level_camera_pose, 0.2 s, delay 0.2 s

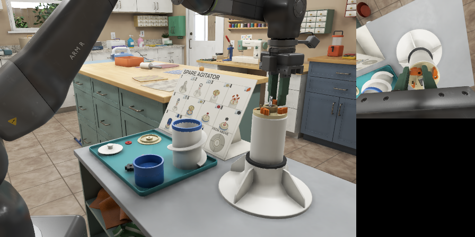R 256 181 695, -1 100 0, 34 0 -94, 27. Base. Camera 437, -1 31 95, 100 2 0
R564545424499600500534500406027 B500500500

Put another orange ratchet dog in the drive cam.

R564547424499600500534500406023
